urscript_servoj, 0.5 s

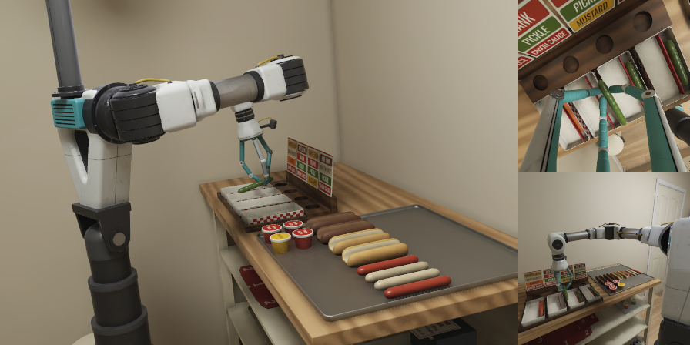R joints 97 16 -99 80 -94 86 62, 578 14 92, 14 -12 -98, -99 -5 -14, 14, tips 0 -12 198, 16 9 200, -10 3 198. Torso joints 387. Base. Camera -560 -1188 504, 66 71 -23, 71 -69 -10
servoj([1.6926, 0.2850, -1.7337, 1.4019, -1.6379, 1.4963, 1.0796])
rq_move(234)
set_thumb([0.000, -0.012, 0.198])
set_index([0.016, 0.009, 0.200])
set_middle([-0.010, 0.003, 0.198])
set_torso([0.387])
set_base([0.000, 0.000, 0.0000])

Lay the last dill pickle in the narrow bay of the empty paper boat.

servoj([1.6604, 0.2241, -1.7411, 1.3187, -1.6592, 1.4705, 1.0914])
rq_move(255)
set_thumb([0.000, -0.009, 0.197])
set_index([0.005, 0.003, 0.197])
set_middle([-0.004, 0.003, 0.197])
